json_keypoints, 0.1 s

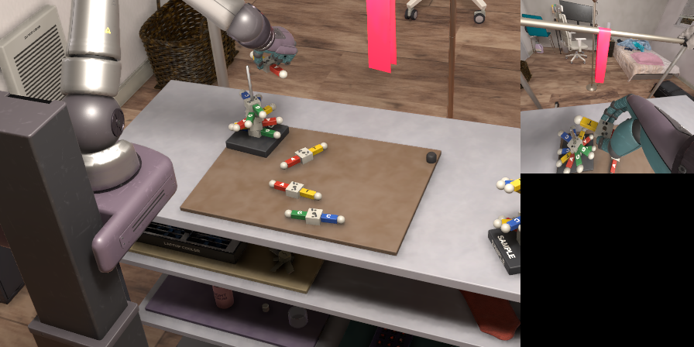R 594 -80 265, 23 39 -89, 87 -50 0, 26, tips 15 25 124, 24 66 125, 7 66 125, -10 43 56, -22 42 51. Base. Camera -837 -837 1176, 69 40 -60, 42 -90 -12
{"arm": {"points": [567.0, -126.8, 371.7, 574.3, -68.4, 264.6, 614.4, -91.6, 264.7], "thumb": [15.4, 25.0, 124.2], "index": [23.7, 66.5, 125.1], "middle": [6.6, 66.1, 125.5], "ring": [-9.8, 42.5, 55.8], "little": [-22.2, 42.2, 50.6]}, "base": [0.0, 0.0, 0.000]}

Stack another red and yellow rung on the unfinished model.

{"arm": {"points": [592.4, -96.2, 380.1, 594.0, -39.9, 272.9, 623.8, -49.4, 273.0], "thumb": [16.3, 42.6, 119.3], "index": [22.7, 58.9, 123.2], "middle": [6.1, 56.4, 122.1], "ring": [-9.8, 42.7, 55.7], "little": [-21.8, 42.2, 50.5]}, "base": [-0.1, -0.2, 0.000]}
